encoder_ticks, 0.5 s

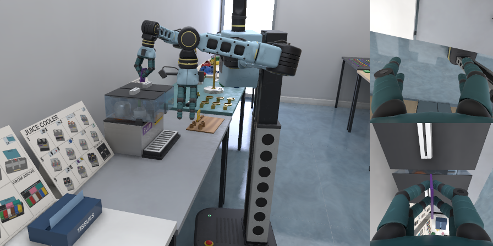R joints 89 24 -75 95 -97 97 82, 491 -32 376, 16 8 -98, -97 21 -14, 0, tips 19 -7 130, 19 7 131, -19 7 130, -19 -7 130. L joints 86 124 -73 119 -81 101 -94, 236 529 377, 0 0 -100, 0 -100 0, 112, tips 19 66 131, 19 -66 131, -19 -66 131, -19 66 131. Torso joints 749. Base. Camera 168 1524 677, 7 -94 -33, -100 -8 2
3057,2316,1193,3129,941,3150,2980,0,19,-7,130,19,7,131,-19,7,130,-19,-7,130,3031,3460,1220,3401,1123,3202,978,112,19,66,131,19,-66,131,-19,-66,131,-19,66,131,749,0,0,2048

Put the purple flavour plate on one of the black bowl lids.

3059,2187,1167,2979,896,3100,2954,0,19,11,120,19,-23,111,-19,-21,112,-19,21,112,3031,3461,1221,3403,1124,3203,980,112,19,66,131,19,-66,131,-19,-66,131,-19,66,131,749,0,0,2048
